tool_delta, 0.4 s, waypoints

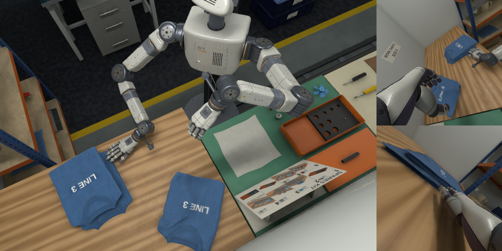R -407 1430 488, -29 94 -17, -80 -34 -49, 30, tips 56 104 74, 27 143 97, 5 154 101, -18 145 98, -40 123 85. L 9 983 454, 0 100 -1, 80 1 60, 60, tips 15 -9 124, 21 -84 126, 4 -84 125, -12 -84 122, -27 -87 110. Base. Camera 2201, -4 91 42, 100 4 0

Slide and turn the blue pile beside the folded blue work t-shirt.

R500459501508498506485t500500500i499490509m499485515r500492508 L500498501500500500501t500500500i500500500m500500500r500500500 B500500500
